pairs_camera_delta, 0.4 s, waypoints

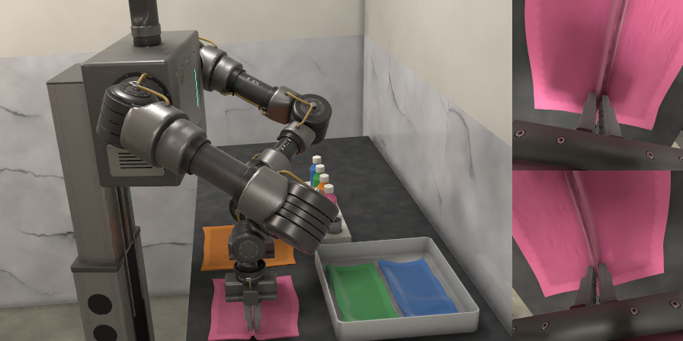R -6 342 1374, 5 92 38, 100 -5 -2, 6. L -6 275 1537, 5 93 37, -100 5 2, 7. Base. Camera 855, -5 -92 -38

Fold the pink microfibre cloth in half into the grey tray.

R: position x=+4 y=-43 z=-17 rotation rx=+0.0 ry=-0.4 rz=-0.1 grip=+1 | L: position x=+3 y=-43 z=-17 rotation rx=+0.4 ry=+0.0 rz=+0.1 grip=+1 | base forward=+0 left=+0 turn_left=+0.0
